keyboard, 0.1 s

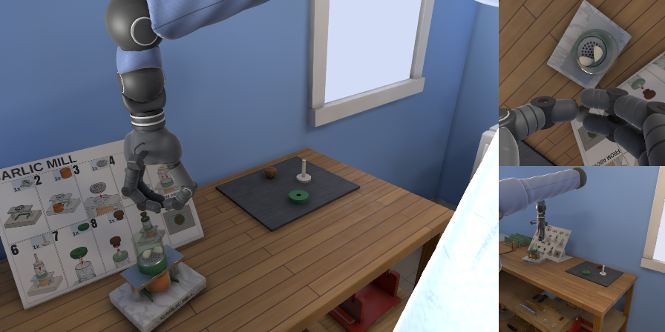R -198 391 602, -2 100 0, -98 -2 20, 2, tips 0 -15 159, 15 7 159, -15 12 160. Base. Camera 583, -2 45 89, 100 5 0

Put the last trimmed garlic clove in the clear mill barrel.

> a6 f1 s10 e2 x2
